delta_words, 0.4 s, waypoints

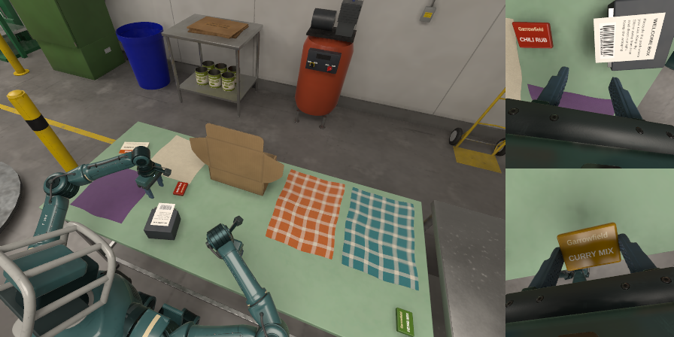R -66 888 404, 9 97 25, 93 1 -36, 79. L -404 880 669, 0 100 0, -36 0 -93, 60. Base. Camera 1857, 2 74 68, 100 -2 0

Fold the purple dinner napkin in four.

R right 0 close 10 L right 0 B500548500
